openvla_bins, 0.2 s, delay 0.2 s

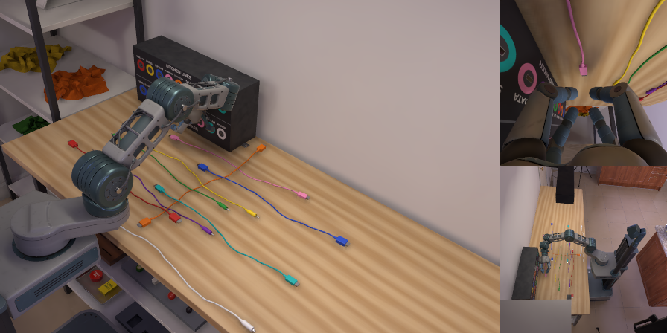R -258 -163 1711, -57 30 76, -82 -26 -51, 35, tips 0 -27 158, 27 0 158, 0 28 157, -27 0 158. Base. Camera 1026, 5 -79 -62

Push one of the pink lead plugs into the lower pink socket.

128 132 131 132 125 132 56 128 128 128 128 128 128 128 128 128 128 128 128 128 128 128
